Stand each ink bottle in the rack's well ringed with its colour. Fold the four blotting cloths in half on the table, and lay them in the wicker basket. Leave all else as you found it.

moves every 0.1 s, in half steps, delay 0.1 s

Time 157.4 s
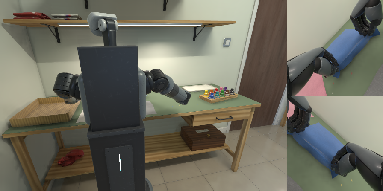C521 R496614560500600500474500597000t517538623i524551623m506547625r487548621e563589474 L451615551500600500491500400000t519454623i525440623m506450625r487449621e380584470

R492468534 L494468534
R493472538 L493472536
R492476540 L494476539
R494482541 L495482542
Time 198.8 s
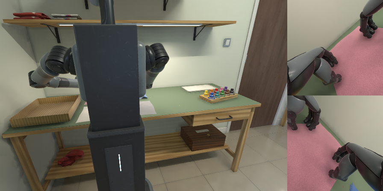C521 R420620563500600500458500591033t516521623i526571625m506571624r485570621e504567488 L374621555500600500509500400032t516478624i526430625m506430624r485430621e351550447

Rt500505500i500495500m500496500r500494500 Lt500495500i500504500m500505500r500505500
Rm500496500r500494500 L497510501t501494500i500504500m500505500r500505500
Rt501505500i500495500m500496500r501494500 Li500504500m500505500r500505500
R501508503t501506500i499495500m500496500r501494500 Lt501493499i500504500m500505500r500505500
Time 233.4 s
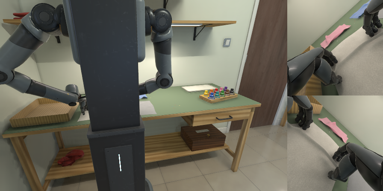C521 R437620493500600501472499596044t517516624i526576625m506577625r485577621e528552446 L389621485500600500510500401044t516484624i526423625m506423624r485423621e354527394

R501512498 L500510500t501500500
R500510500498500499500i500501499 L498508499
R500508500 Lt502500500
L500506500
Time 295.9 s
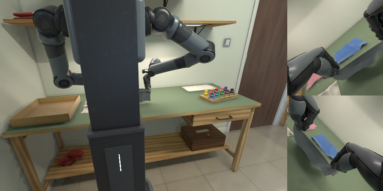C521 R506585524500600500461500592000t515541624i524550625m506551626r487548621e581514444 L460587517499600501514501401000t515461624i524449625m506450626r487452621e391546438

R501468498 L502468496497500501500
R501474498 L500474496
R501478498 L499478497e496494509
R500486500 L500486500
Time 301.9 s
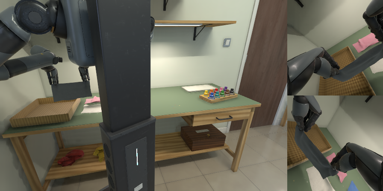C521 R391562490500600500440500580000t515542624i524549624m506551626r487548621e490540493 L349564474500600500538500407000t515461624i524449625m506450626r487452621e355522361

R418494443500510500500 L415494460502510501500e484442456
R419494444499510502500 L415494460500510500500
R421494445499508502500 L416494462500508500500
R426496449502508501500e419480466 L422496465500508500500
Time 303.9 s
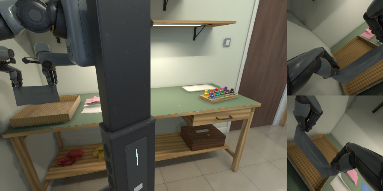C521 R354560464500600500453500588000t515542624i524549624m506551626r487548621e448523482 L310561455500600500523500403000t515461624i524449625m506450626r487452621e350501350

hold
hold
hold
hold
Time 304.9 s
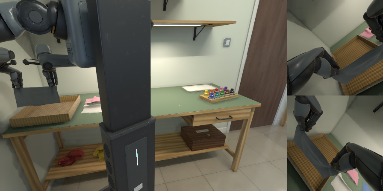C521 R354564464500600500453500588000t515542624i524549624m506551626r487548621e448527482 L310565455500600500523500403000t515461624i524449625m506450626r487452621e350505350

R500552500e503546499 L500552500e502548501
R500550500e503544499 L500550500e502546501
R502542501e500542500 L500542500e500542500
R502540501e500542500 L500540500e500542500
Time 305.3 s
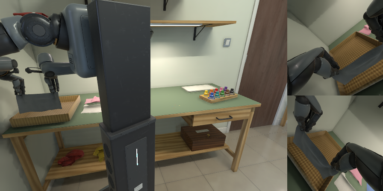C521 R354574464500600500453500588000t515542624i524549624m506551626r487548621e448536481 L310576455500600500523500403000t515461624i524449625m506450626r487452621e350515350

R500538500e500542500 L500538500e500540500
R500540500e500542500 L500540500e500540500
R500540500e500542500 L500540500e500540500
R500538500e500540500 L502536501e500540500
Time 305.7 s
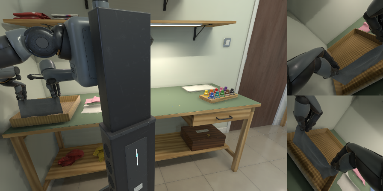C521 R354583465500600500453500588000t515542624i524549624m506551626r487548621e448545481 L310585455500600500523500403000t515461624i524449625m506450626r487452621e350523350

R500526500e497534501 L502524501e499532497
L501510498
L501502498
hold
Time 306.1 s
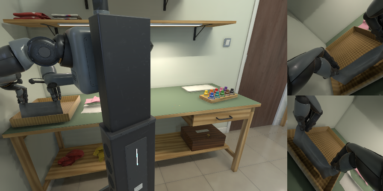C521 R354586465500600500453500588000t515542624i524549624m506551626r487548621e448550482 L310588455500600500523500403000t515461624i524449625m506450626r487452621e350527350

R503502499 L502502501
hold
hold
hold
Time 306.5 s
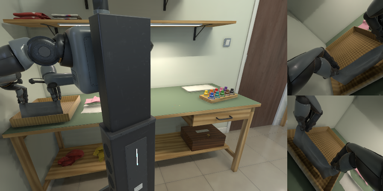C521 R354587464500600500453500588000t515542624i524549624m506551626r487548621e448550482 L310588455500600500523500403000t515461624i524449625m506450626r487452621e350527350

R501502503 L499502502
R500504504e498492510 L500504504
R499508508e497488516 L499506508
R497512512498500499500e497486516 L497510512498502499500
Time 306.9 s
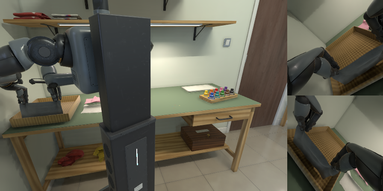C521 R354588465500600500453500588000t515542624i524549624m506551626r487548621e448548483 L310589456500600500523500403000t515461624i524449625m506450626r487452621e350529351

R497514518e499484517 L495516517
R497518523498502499500e500480522 L495518522498500499500
R495522526496502500500e500478526 L495520528496500498500
R493524532494500500500e502480525 L493522532494500500500
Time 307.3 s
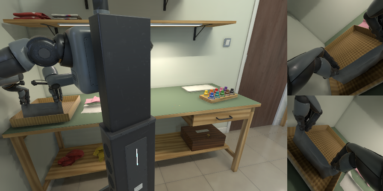C521 R353591469500600498453502588000t515542624i524549624m506551626r487548621e447544488 L309593460501600498522498403000t515461624i524449625m506450626r487452621e348533356

R493524538492500499500e505488519 L493524536492500499500
R494524541490500498500 L493526538492500499500
R494524541488500497500 L494526541490500498500
R494526539488500497500 L494524539490500498500
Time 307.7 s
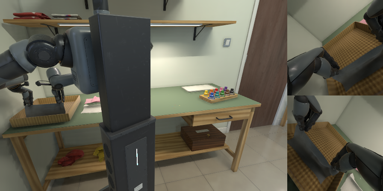C521 R351597478502600491453509588000t515542624i524549624m506551626r487548621e448543491 L307599468503600491522491403000t515460624i524449625m506450626r487452621e346538368

R494528539487500499500 L494524539489500500500
R495528537487500499500 L494528539487500499500
R495528537488500497500 L494528539487500499500
R495530537488500497500 L493528536488500497500
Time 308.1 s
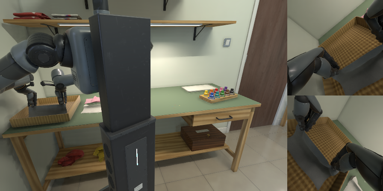C521 R350603486504598482453518587000t515542624i524549624m506551626r487548621e449544491 L306604476504598482522481404000t515460624i524450625m506449626r487452621e345541381

R493530536487500499500 L494530534488500497500
R494530534487500499500 L494530534487500499500
R497528533490500498500 L494530534489500500500
R496528531490500498500 L495528533492500499500
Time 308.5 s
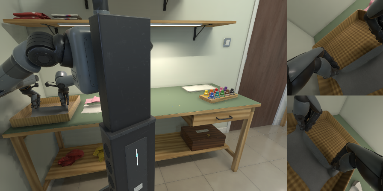C521 R349610493506596473454527585000t515542624i524549624m506551626r487548621e448544490 L304611483506596473521472406000t515460624i524450625m506449626r487452621e346543396

R495526526492500499500 L497526527492500499500
R497522523494500500500e488486497 L497522523494500500500
R499516517496500498500e489482500 L497518516496500500500
R498512514496502498500e490486498 L498512514496500500500
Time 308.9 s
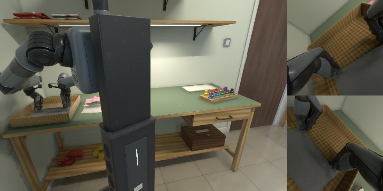C521 R348614498507594468454532583000t515542624i524549624m506551626r487548621e446541489 L304616488508594468521467408000t515460624i524450625m506449626r487452621e349542407

R499510508e491492496 L501508509
R500504506e497492501 L500506506
hold
R501500503
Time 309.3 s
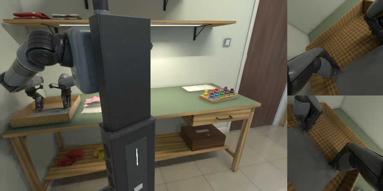C521 R348616499507594467455533583000t515542624i524549624m506551626r487548621e444540488 L304618490508594467521466408000t515460624i524450625m506449626r487452621e350542410

hold
R500500500
Rt506532484i498481491 Lt506468485
Rt505520490i499493497m500496496r499506501 L500498500t505479491i499509496m500504496r499494501
Rt502496499i501510501m500511499r499515501e502492505 Lt503502498i501490501m500489499r499484501
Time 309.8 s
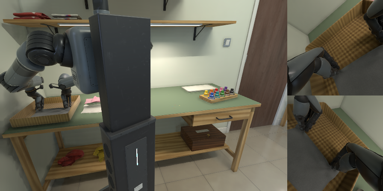C521 R348616499507594467455533583000t515542624i524549624m506552626r487549621e444540488 L304617490507594467521466408000t515460624i524449625m506449626r487451622e350542410

Rt502481500i502520501m500519499r498524502 L500498500t502518500i502480500m500481499r498477500
R500498500t502475501i502524500r498518500 Lt502522501i502480500m500483499r498481500
Rt501482500i502517499m500512500r499511499 Lt500517501i501486499m500487500r499489499
Rt500493500i501507500 Lm500494500
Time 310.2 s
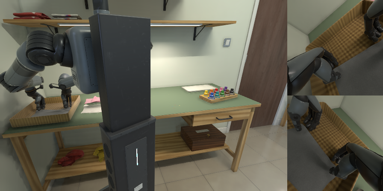C521 R348616499507594467455533583033t517521624i526572625m506570625r485572622e444539489 L304617490507594467521466408033t517478624i526428625m506429625r485428622e350542410

Ri500501500 Lt500501500m500498500
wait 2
R500498500
R500496500 L500496500
R500494500e501492507 L500494500
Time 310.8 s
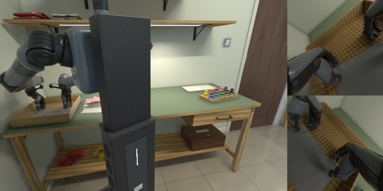C521 R348615499507594467455533583036t517520624i526573625m506573625r485574621e444539489 L304617490507594467521466408036t517479624i526427625m506427625r485427621e350542410

R500490500e502490510 L500490500
R500488500e505492509 L500488500
R502488501501498503500 L501486498502500501500
R503484499505496504500 L503482499506500502500
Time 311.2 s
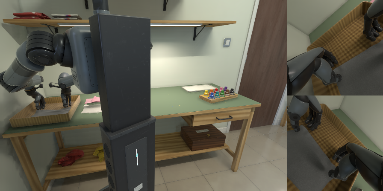C521 R348613499507594467454532583036t517520624i526573625m506573625r485574621e445537492 L303615490507594467521466408036t517479624i526427625m506427625r485427621e349542409

R503472497510498502500 L502472496510500502500
R503460497514500502500 L503460497512500503500
R505450498518500503500 L506448496516500503500
R511446500520500504500 L510444496520500504500
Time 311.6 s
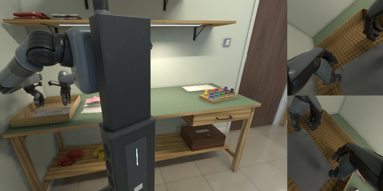C521 R348607499505597475453524585036t517520624i526573625m506573625r485574621e448535497 L304608490505597474522474406036t517479624i526427625m506427625r485427621e347542400

R513448499520500504500 L512448497522500505500
R512454498518498503500e512480523 L513456499518500503500
R507468499512498503500e506482516 L509468499513500501500
R504482500508500501500 L504482500508500501500
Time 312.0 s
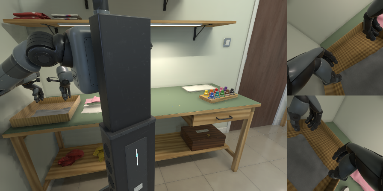C521 R350596499502599490451510587036t517520624i526573625m506573625r485574621e451532502 L306598490502599489522489403036t517479624i526427625m506427625r485427621e345541389

R502494501 L502492501504500500500
R500498500
hold
L500500500
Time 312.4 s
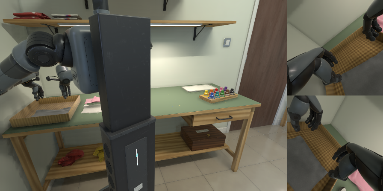C521 R351595499501600492452508587036t517520624i526573625m506573625r485574621e451531502 L307596490502600492522491403036t517479624i526427625m506427625r485427621e345541388

Rt500504500i500497500m500497500r500497500 Lt500498500i500502500m500502500r500503500
R504500502500502500500i500498500m500499500r500495500 L504500500t500495499m500501500
R508498501t501514497i499493498m500496499 L510502502500502500500t501487497i500506499m500503499
R518498503501504498500t500502500i500499500m500499500 L520502504502504501500t500498500i500501500m500501500
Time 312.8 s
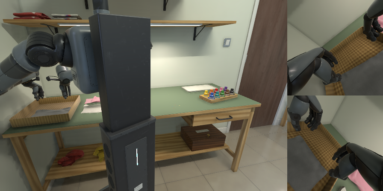C521 R351594499501600492453508588027t517526623i526569624m506571624r485569621e451531502 L307596490502600492522491403028t517474623i526429624m506429624r485429621e345542388

R528500505t501510498i500494499m500497499 L530500506t500493499i500504499m500503499
R537500509502504501500t500496501i500501501m500499501 L539498506t499506502i500499501m500500501
R547500511t500504499i500498500m500498500 L549500508500502500500t500505501
R557500513502502501500t499494501i500502501 L560500512503502499500t500506501
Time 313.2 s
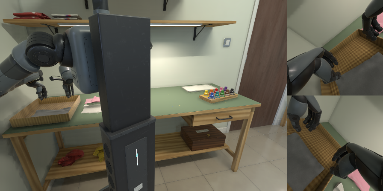C521 R359594501501600493455507589022t517530623i525567624m506569625r485569621e458532507 L315596492501600492520492402028t517474624i526430625m506430625r485429621e346543386

R565502515501502498500i500501500e552498535 L568500514503502499500
R575500517503504499500 L578500516502502501500
R585500519 L584500516502502501500
R591502521503502499500 L591502517503502499500e511516500
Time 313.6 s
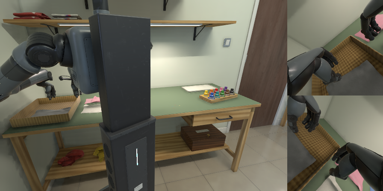C521 R375594505501600495457505590026t516526623i525568624m506568624r485569621e472533515 L331596495501600495519494402031t517477624i526430625m506429625r485429621e349547385

R593502522503502499500 L593502517504502500500
R591500521503502499500e583490524 L593500517
R591500521503502499500e583486520 L593500517502502501500
R593502522503502499500e587484515 L593500517502502501500
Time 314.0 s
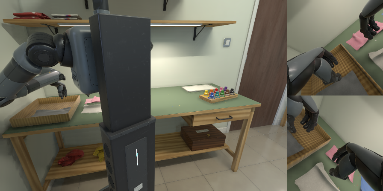C521 R395595510500600497458502591026t516525624i525568624m506568624r485569621e490531520 L351596500500600497518497402031t517477624i526430625m506429625r485429621e352552387

R593502522503504499500e587484509 L593502517504502500500
R591508521502504501500e586484502 L592508519
R589518520502502501500e585486495 L589518520502502501500
R581532524503502499500e576490491 L580532521502502501500
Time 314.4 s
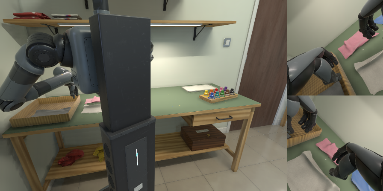C521 R414596515499600499460500592026t516525624i525568624m506568624r485569621e509528521 L371598504500600499516499401031t517477624i526430625m506429625r485429621e357558392

R570546523503502499500e562496487 L569546521503500499500
R555554519e545504486 L555556519503500499500
R540556513502500501500e529510488 L539558515502500501500
R523556508 L523554508502500501500
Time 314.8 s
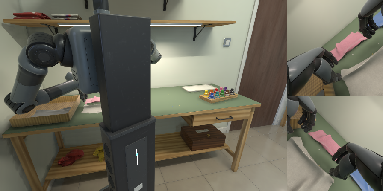C521 R427607519500600501461499592026t516525624i525568624m506568624r485569621e519528518 L384609508500600501516501401031t517477624i526430625m506429625r485429621e365564396

R512550503 L512550503
R504540502 L504542502
R500532500 L500532500
R500522500 L498520499
